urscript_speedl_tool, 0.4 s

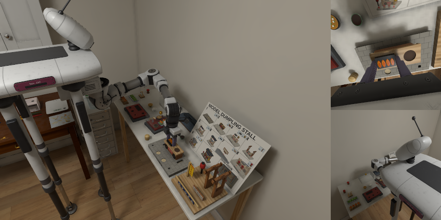R 44 778 823, -1 100 0, 50 0 -87, 51. Base. Camera 862, 1 56 83, 100 -1 0

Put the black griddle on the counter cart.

speedl(in_tool([0.000, 0.000, 0.005, 0.00, 0.00, 0.00]), a=5)
rq_move(45)
set_base([0.000, 0.000, 0.000])
